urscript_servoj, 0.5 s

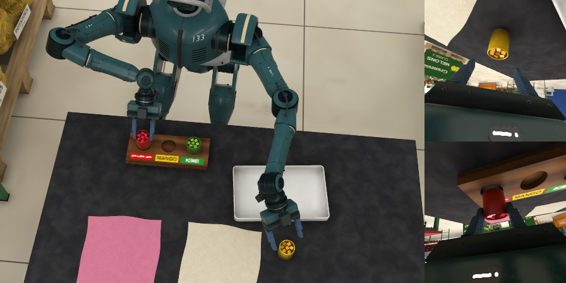R joints 116 28 -111 128 -119 73 -79, 442 -62 80, 64 7 -77, -11 99 0, 49. L joints 96 37 -96 40 -114 63 -132, 712 492 99, 50 41 -77, -64 77 0, 84. Torso joints 268. Base. Camera 1387 392 1812, -49 -11 -87, -23 97 1
servoj([2.0202, 0.4969, -1.9429, 2.2393, -2.0696, 1.2727, -1.3860]) # right
rq_move(142) # right
servoj([1.6708, 0.6478, -1.6743, 0.6922, -1.9874, 1.1016, -2.2953]) # left
rq_move(61) # left
set_torso([0.268])
set_base([0.000, 0.000, 0.0000])

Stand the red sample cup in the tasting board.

servoj([2.0002, 0.4967, -1.9584, 2.2547, -2.1057, 1.2757, -1.3610]) # right
rq_move(156) # right
set_base([0.000, 0.000, 0.0003])
